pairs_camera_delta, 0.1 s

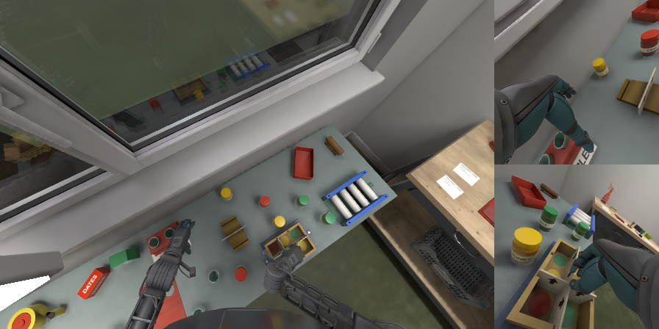R 193 396 821, 5 31 95, 89 -44 9, 13, tips 14 34 124, 24 62 125, 6 62 125, -10 40 66. L -241 311 760, 0 36 93, 0 93 -36, 96, tips 15 12 123, 21 -106 124, 4 -106 125, -13 -107 122. Base. Head 0 69. Camera 1774, 0 -36 -93

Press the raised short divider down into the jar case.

R: position x=+1 y=+1 z=+3 rotation rx=+0.0 ry=+0.1 rz=-0.1 grip=+1 thumb thumb_x=+1 thumb_y=-1 thumb_z=+1 index index_x=+0 index_y=+0 index_z=+0 middle middle_x=+0 middle_y=+0 middle_z=+0 ring ring_x=+0 ring_y=+0 ring_z=+0 | L: position x=+0 y=+0 z=+0 | base forward=+0 left=+0 turn_left=+0.0
